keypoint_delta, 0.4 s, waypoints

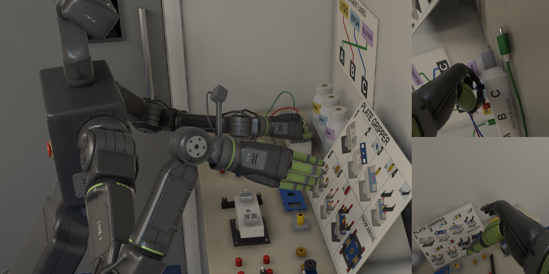R 127 622 1084, 50 54 68, 83 -5 -56, 96, tips 15 -12 123, 21 106 124, 4 106 125, -13 107 122, -28 104 102. L 241 904 1745, 55 37 75, -83 13 54, 0, tips 15 -36 106, 18 -58 107, 7 -45 63, -10 -43 56, -22 -42 51. Base. Camera 967, -3 46 89, 100 6 0

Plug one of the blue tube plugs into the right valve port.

R502500501500501500500501500 L500499502502500497494502502t502495498i501506498m500500500r500500500l500500500 B500500500
